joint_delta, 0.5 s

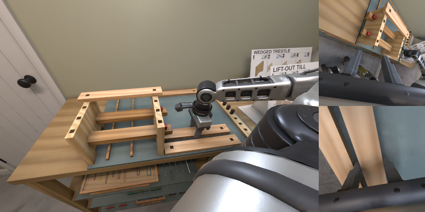R joints 88 103 -110 131 76 -74 -26, 251 -395 33, 0 0 -100, 83 -56 0, 46. L joints 96 61 -70 103 -57 77 -149, 436 162 326, 13 -68 -72, -33 -72 62, 44. Torso joints 458. Base. Camera 104 -56 461, 57 -51 -64, -66 -75 0

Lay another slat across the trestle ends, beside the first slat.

R503559542503531466437488 B500500500
